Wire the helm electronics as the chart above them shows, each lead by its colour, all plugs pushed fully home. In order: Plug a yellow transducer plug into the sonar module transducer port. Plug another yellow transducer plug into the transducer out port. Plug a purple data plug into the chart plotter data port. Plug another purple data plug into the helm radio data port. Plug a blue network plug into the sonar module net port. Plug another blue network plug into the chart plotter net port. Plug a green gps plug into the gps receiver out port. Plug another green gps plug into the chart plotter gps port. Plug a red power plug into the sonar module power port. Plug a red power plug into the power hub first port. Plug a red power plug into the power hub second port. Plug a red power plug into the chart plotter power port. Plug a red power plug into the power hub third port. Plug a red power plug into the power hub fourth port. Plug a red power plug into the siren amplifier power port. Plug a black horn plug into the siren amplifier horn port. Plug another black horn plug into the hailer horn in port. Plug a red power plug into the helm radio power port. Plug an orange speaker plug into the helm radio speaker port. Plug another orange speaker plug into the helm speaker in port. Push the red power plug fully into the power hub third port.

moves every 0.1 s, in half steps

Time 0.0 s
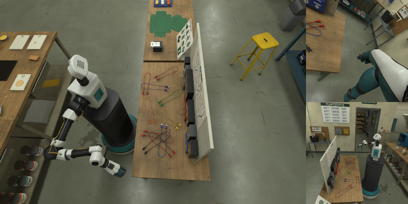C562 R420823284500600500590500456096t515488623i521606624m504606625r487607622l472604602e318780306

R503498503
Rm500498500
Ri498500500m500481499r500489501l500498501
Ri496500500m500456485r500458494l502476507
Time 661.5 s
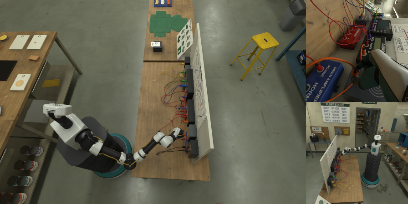C562 R547840349577564496505500600004t515533624i516559625m507545563r490543555l478542550e440826296

R500498497499496496500
R502498499498496494500
R503498500
R504496502
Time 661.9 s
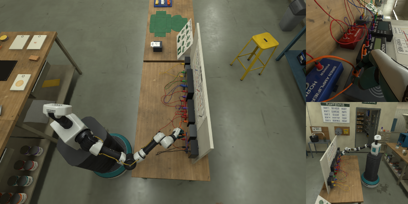C562 R548840349579562497503501600004t515533624i516559625m507545563r490543555l478542550e440826296

R504494499
R504496499
R504496499t501518494i503483494
R504496499t500516495i502485495
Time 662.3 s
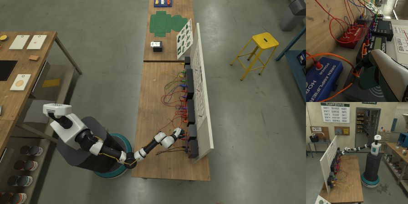C562 R550840349578562497503501600004t516533624i516559625m507545563r490543555l478542550e441826298

R504496499t500518494i503483494
R506496501t501521492i504479492
R508498501t501525490i504476489
R510496500t501528488i504473487
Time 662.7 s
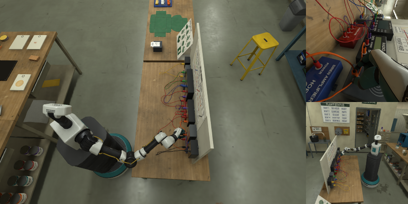C562 R551840349579562497503501600003t516534624i519559626m507545563r490543555l478542550e441826299

R496498501t502531486i503470484
Rt502532485i502469483
Rt504532485
hold
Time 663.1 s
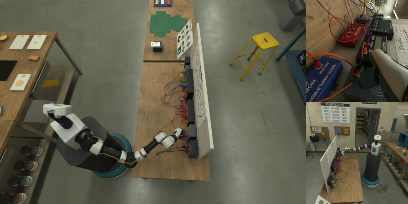C562 R551840349578562497503501600003t514534624i516559625m507545563r490543555l478542550e441826299

hold
hold
Rt504528488i504473487
R498494501501502502500t503520493i503480492m500500499
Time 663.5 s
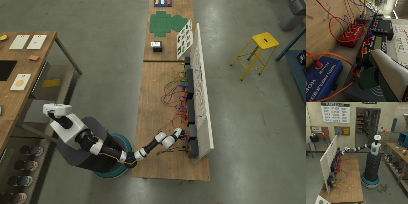C562 R551840349579562497503501600003t515534624i517559625m507545563r490543555l478542550e441826299

R501494502502504506500t503516494i502484494
R504494502502504506500t503520493i502481492
R507494499t503523491i503477490
R510496497t502527488i504473487m500500501
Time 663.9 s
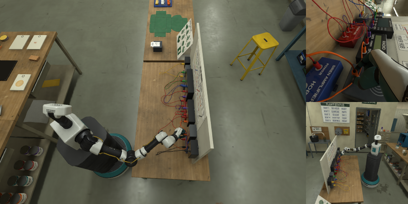C562 R551840349576564496505500600003t516534624i516559625m507545562r490543555l478542550e442826301

R511494494t503531486i506471485
R513496494t502534484i507468483
R515496493
R516498495
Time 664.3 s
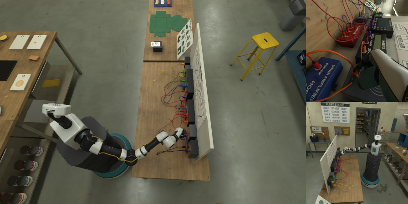C562 R552840349576565497505499600003t518534624i516559625m507545563r490543555l478542550e443825303

R518496493
R519498492
R521496491
R521496491
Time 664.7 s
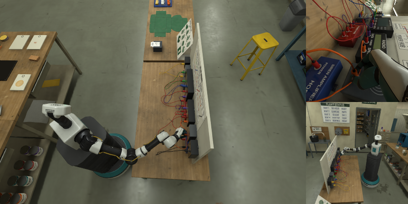C562 R553840349576565497505499600003t519534624i516558625m507545563r490543555l478542550e444825304

R522496490
R519498492
R521498491
R524498491
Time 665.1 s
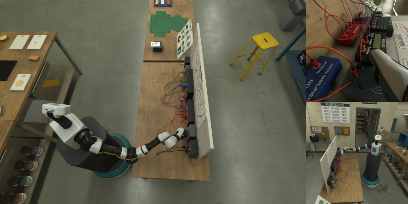C562 R554839349576565497505499600002t522535624i516559625m507545563r490543555l478542550e444824306

R504500502500500500500
R501502502t497533484i507466482
hold
hold
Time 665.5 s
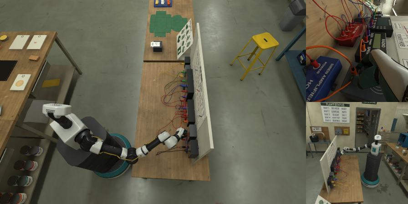C562 R554839349576565498504499600002t522534624i516559625m507545563r490543555l478542550e444824305

hold
hold
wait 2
R500498503500500500500
hold
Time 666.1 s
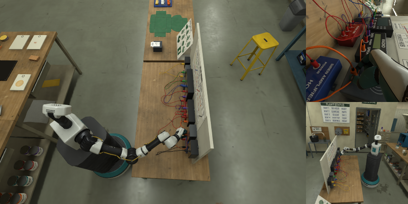C562 R554839349576565498504499600002t522534624i516558625m507545563r490543555l478542550e444824305

hold
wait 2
R497496503
hold
hold
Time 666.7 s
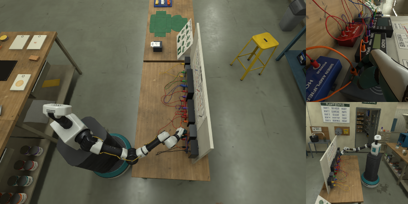C562 R554839349576565498504499600002t522534624i516558625m507545563r490543555l478542550e444824305

hold
R500498503t498524491i504477490
R501500502t500506498i501494498
R503500500t500499500i500501500
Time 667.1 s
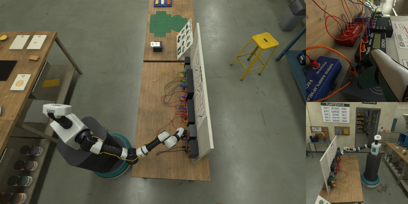C562 R554839349576565498504499600004t522532624i517559625m507545563r490543555l478542550e444824305

R503502500t500497500i499504500
Rt499494500i499507500m500500501r500499501l500500501
Rt496491500i499512500m500498504r500498504l500499503
Rt493491500i498513500m500497505r500497505l501497504
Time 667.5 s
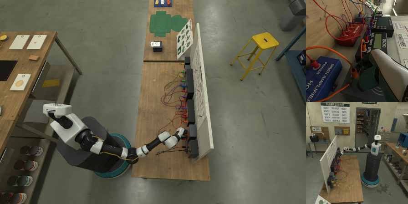C562 R555840349575566498504499600012t521527624i516563625m507545564r490542557l478542551e444824306

R499494498t494496500i498512500m500500505r500499506l500499504
Rt495497500i499508500m499500506l500499503
Rt494498500i499506500m499501507r500500506l501500505
Rt496505499i501496500m500500504r500500504l501499504
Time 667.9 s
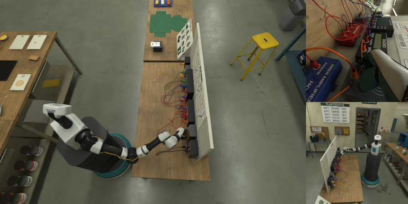C562 R554840350575566498504499600019t519524624i515574625m506543572r490541563l478539556e444824306

Rt497515497i502485498m500500499r500500501l501500501
Rt499526492i504473493m500500497r500500497l500500497
R500494500499500498500t500532488i504471489m500500497l501500497
Rt496490502i498510503m500500502r500500502l500500502
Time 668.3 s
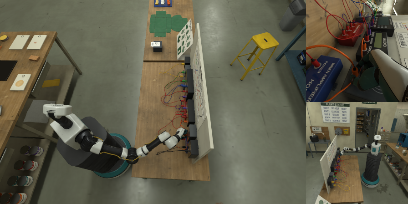C562 R555840349575566497505499600002t519534622i516560622m506543570r490540563l479539556e444824306

Rt495486502i497513503m500500502r500500502l500500503
R497492503t494485502i498515503r500500502
Rt495487501i499512502m500500502r500500501l500500501
Rt495488501i499508501m500500502
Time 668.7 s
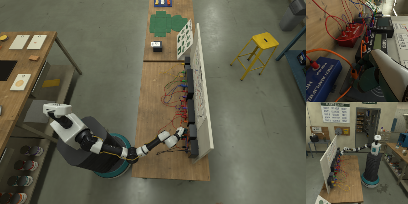C562 R554840350575566498504499600017t516525624i515573626m506543573r490540566l478539559e444824306

hold
R497490493t495489501
R489478493i499501500
R479466496t495489501
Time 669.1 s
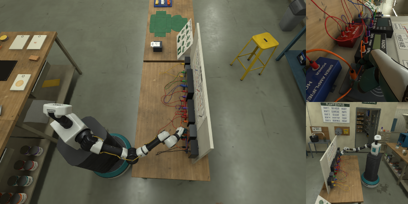C562 R554839350575566498504499600022t515522624i514576626m506543574r490540566l478539559e444824305

R466454502i500498500
R448454516496500501500t499500500i500497500
R429462536494502502500t503507500i500497500
R413472554493502503500t503508500i500496500
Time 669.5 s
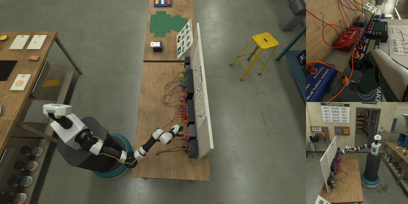C562 R543831354575566495505502600024t513518625i515573626m506543574r490540566l478539559e442825299

R400480564493502503500t503506500
R395480564494502502500
R391484562496504501500
R389482560i500499499
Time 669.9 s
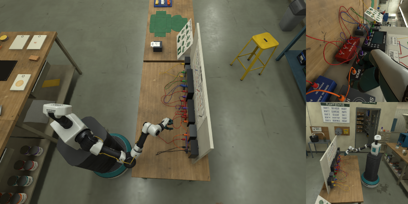C562 R525828365574566491507505600019t515523625i515571626m506543574r490540566l478539559e438831299

R391484556502502499500
R398484551504502499500
R421488535504502499500
R446490525
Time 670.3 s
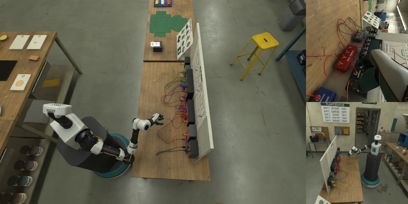C562 R504825375575566492508503600019t515523625i515570625m506543574r490540566l478539559e433841307

R475494510
R491496505
R497498500500500500500
hold
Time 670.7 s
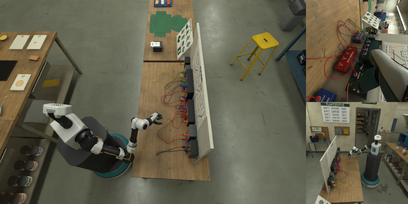C562 R503825376575566492508503600019t515523625i515570625m506543574r490540566l478539559e431843309

R498496501
R518496491
R546498474497498500500
R575500456496496501500
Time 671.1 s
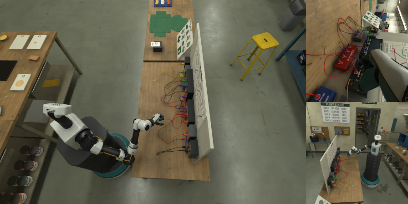C562 R507826374575566492508504600019t515523625i515570625m506543574r490540566l478539559e433840305

R590500443
R596500438500496500500
R594500435502494499500
R591498435503494497500
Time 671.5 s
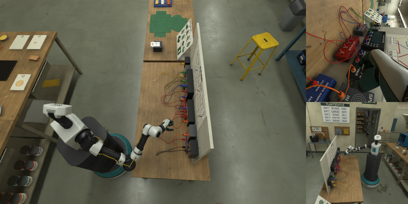C562 R526827362575566493505505600019t515523625i515570625m506543574r490540566l478539559e438827294

R586500434507496497500
R570500444509498495500
R550500457506498495500
R524496478
